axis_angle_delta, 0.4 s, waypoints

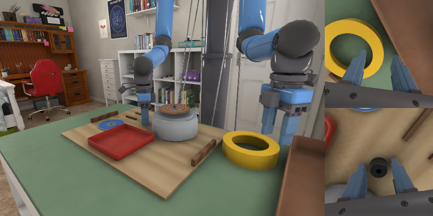R 444 -39 25, 0 0 -100, -68 -73 0, 44. L 422 419 92, 0 0 -100, 62 79 0, 46. Base. Camera 905 463 295, -71 -63 -31, -65 76 -2

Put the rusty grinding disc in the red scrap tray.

right position: 0.0 0.0 4.7; rotation: 0.00 0.00 -1.00 6.4
left position: 0.0 -4.1 2.3; rotation: -0.58 0.81 0.12 0.1; gripper: 7.4
base: 0.0 0.0 0.0
